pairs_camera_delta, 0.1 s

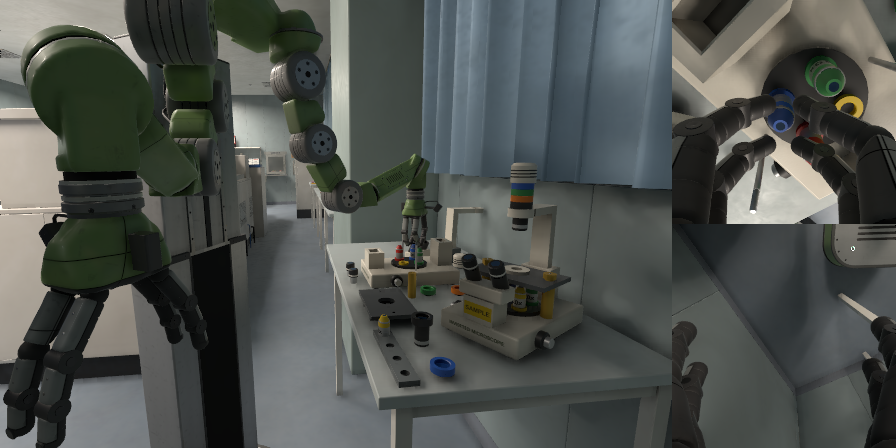R -196 137 329, 1 98 17, 38 -16 91, 126, tips 18 -74 147, 18 74 147, -18 74 147, -18 -74 147. L 271 62 1214, 2 99 17, -58 15 -80, 12, tips 19 14 147, 18 -14 146, -18 -14 146, -18 14 147. Base. Camera 1195, -2 -99 -17

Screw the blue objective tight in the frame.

L: position x=+0 y=+0 z=+0 rotation rx=+0.0 ry=-0.3 rz=+0.2 grip=+1 thumb thumb_x=+0 thumb_y=+0 thumb_z=+0 index index_x=+0 index_y=+0 index_z=+0 middle middle_x=+0 middle_y=+0 middle_z=+0 ring ring_x=+0 ring_y=+0 ring_z=+0 | base forward=+0 left=+0 turn_left=+0.0
